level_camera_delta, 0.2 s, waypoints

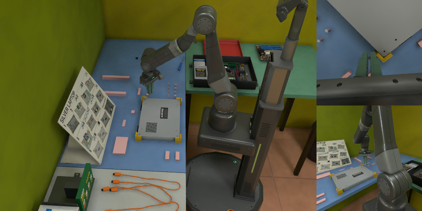R -42 1086 1401, 0 100 1, -67 0 -74, 5. Base. Camera 1151, 0 65 76, 100 0 0

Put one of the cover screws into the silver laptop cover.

R480505475500511500502 B500500500
